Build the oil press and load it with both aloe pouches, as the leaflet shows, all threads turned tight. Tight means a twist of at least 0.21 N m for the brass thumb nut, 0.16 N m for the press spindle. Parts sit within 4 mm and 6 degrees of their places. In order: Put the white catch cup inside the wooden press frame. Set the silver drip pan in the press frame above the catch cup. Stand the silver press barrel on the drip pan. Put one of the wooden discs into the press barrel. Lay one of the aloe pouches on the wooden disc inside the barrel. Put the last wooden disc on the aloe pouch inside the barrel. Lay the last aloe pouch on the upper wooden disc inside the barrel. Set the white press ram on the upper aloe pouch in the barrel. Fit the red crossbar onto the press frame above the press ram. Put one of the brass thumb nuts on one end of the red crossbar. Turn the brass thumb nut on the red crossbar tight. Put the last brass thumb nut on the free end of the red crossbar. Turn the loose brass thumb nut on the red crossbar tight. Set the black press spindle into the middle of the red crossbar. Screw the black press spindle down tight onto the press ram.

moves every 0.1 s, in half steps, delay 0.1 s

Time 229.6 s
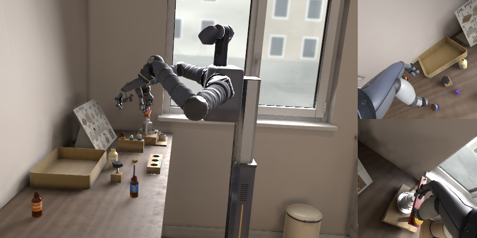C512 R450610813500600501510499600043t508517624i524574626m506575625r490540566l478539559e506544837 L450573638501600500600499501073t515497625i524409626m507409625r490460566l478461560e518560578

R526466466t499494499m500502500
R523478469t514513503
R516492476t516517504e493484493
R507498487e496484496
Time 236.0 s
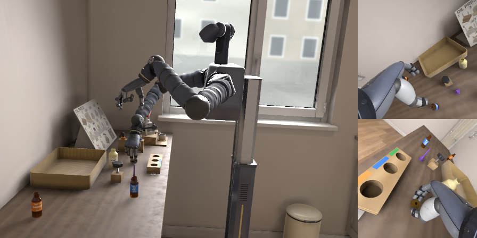C512 R448662719500600501488501401022t514527624i524564626m506564624r491540558l479540553e478569803 L450573637500600500600500501073t515497625i524409626m507409625r490460566l478461559e519558578

R500432508e497450520
R501410518500498500500t502512497m500496499r500501499l500501499e507440535
R503404534500496500500t503514496i499491497e519444548
R505408551500496500500t503516496m500495498r500501499l500501499e531452557
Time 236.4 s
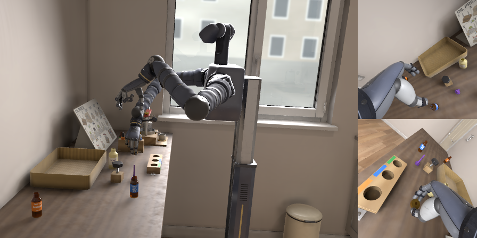C512 R448646722500600501489501401022t515527624i524564626m506564625r490541557l478541551e479557810 L450573637501600500600499501073t515497625i524409626m507409625r490460566l478461560e519559578

R507418567499494499500i498490497m500494498r500502499e545460568
R506428581499494499500e552472567
R506436586500492500500e558476567
R506438589501492499500 Le501496499
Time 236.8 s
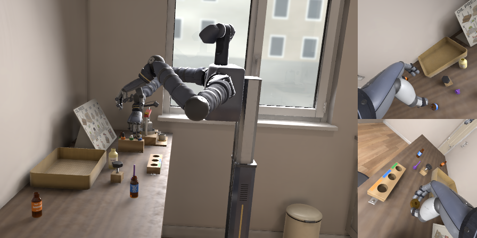C512 R449628738499600500493500400022t515528624i524564626m507564625r490543556l478542551e490550825 L450573637500600500600500501073t515497625i524409626m507409625r490460566l478461560e518559578

R506440589501492499500
R505440591500492500500
R506442592500492500500
R506444592501492499500
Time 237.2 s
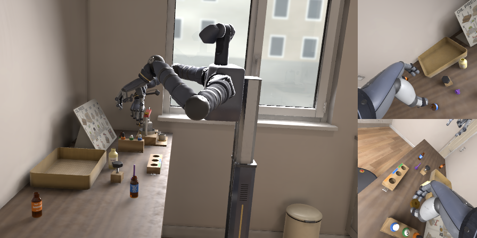C512 R451615758499600500499500400022t515528624i524564626m507564625r490543556l478542551e504547836 L450573637500600500600500501073t515497625i524409626m507409625r490460566l478461560e519559578

R506450595501492499500e551490529
R505456599500492497500e551486526
R505460602501492499500
R506466603501492499500
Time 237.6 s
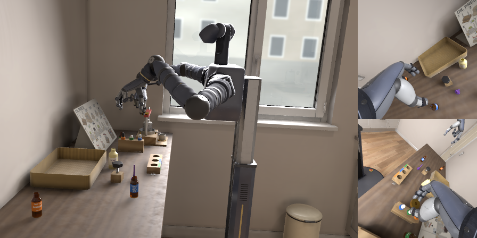C512 R452605779500600500505500400022t515528624i524564626m507564625r490543556l478542551e516545842 L450573637500600500600500501073t515497625i524409626m507409625r490460566l478461559e519558578

R506472603501492499500
R506478606501492499500
R506484609501490499500
R506490609501490499500
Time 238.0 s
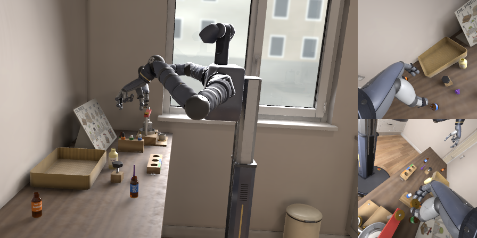C512 R454598802500600500512500401022t515528624i524564626m507564625r490543556l478542551e523546845 L450573637500600500600500501073t515497625i524409626m507409625r490460566l478461560e519558578

R505494608501492499500e510496501
R505496608500492500500e503494500
R506498609500490500500
R508502608503490500500
